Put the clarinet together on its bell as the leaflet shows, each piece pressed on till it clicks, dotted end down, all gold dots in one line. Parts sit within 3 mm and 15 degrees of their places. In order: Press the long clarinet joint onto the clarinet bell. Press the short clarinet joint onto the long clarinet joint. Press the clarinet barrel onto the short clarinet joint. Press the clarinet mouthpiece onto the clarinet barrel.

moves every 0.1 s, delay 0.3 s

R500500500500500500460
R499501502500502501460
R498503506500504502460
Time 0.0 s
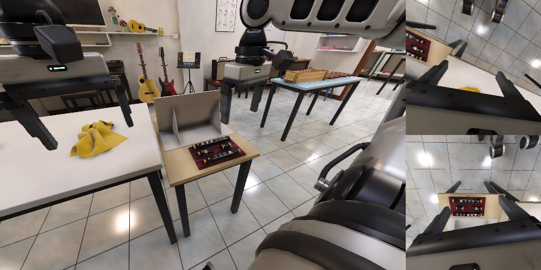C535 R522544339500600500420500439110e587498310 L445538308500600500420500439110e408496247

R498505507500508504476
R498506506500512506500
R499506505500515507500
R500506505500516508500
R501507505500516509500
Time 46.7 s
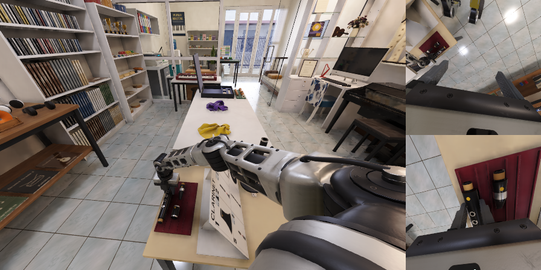C535 R454661356500600500600500491028e509568328 L418536266500600500420500439110e384502205

R500461505493506508500
R503456508491508510500
R504455508490509511500
R507455509490509512500
R510455510490509512500
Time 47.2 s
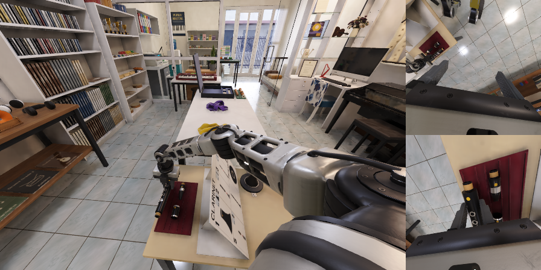C535 R454646358492599494599507485028e520558337 L418536266500600500420500439110e384502205

R514455510491510512500
R516454510491510512500
R520455510491510512500
R523457511491510512500
R526459511491510512500
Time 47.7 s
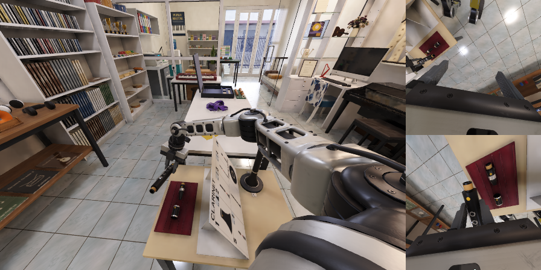C535 R461619364465591480589526462028e541550341 L418536266500600500420500439110e384502205

R528460510491510512500
R531462509491510512500
R533464509491510512500
R536466508491511512500
R539468508492511512500
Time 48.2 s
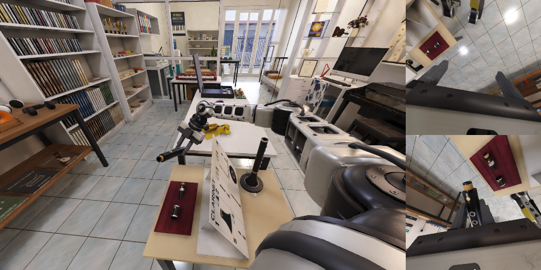C535 R476596369441577476572537441028e564546338 L418536266500600500420500439110e384502205

R540470508492510512500
R542473507491510512500
R543476506491511512500
R545478505492511511500
R545480504492510511500
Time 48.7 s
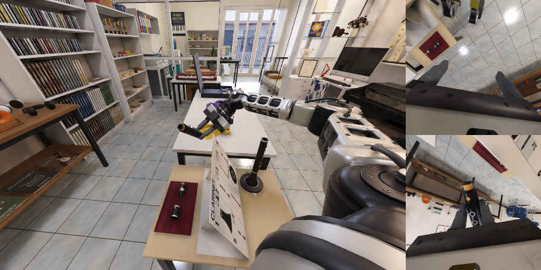C535 R497579374420557479549540422028e584542327 L418536265500600500420500439110e384502205

R546483504491511511500
R546486503491511511500
R546488502492511512500
R545491501492511512500e516493480
R544494501491511511500
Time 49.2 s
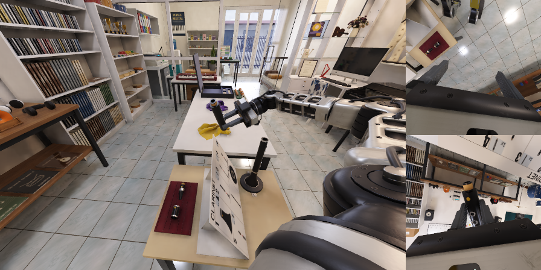C535 R523569376407536490523534409028e597536315 L418536266500600500420500439110e384502205

R542495500492511511500
R540499498492512510500
R536501497491512510500
R532503497491512510500
R527504497492512509500
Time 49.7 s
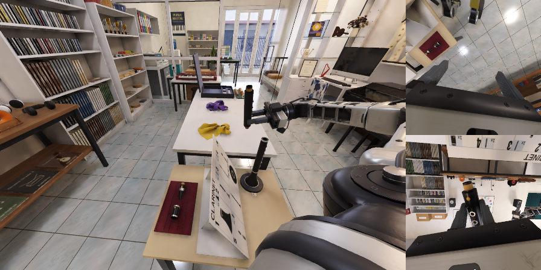C535 R547566376401515508495521402028e604531304 L418536266500600500420500439110e384502205

R522506497493511508500
R517508497494510507500
R512509497495508505500
R506511498497505503500
R503512499499503501500
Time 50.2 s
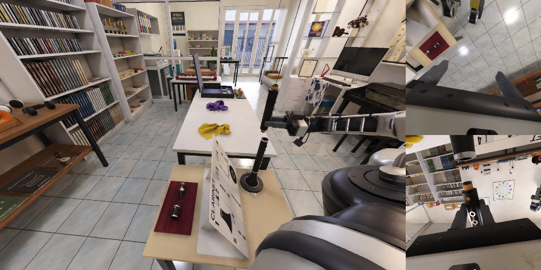C535 R560568375404502526474505404028e607529298 L418536266500600500420500439110e384502205

R501507500
hold
R499500499
hold
hold
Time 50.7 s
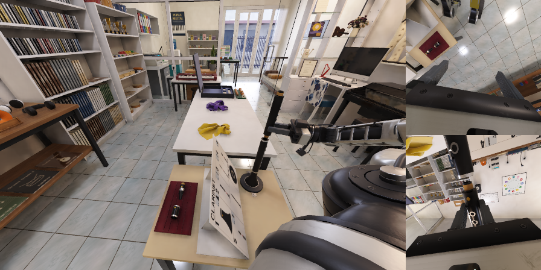C535 R563573374406500534466501406028e607530298 L418536265500600500420500439110e384502205

hold
R500499500500500501500
hold
hold
R500501500
R500502500
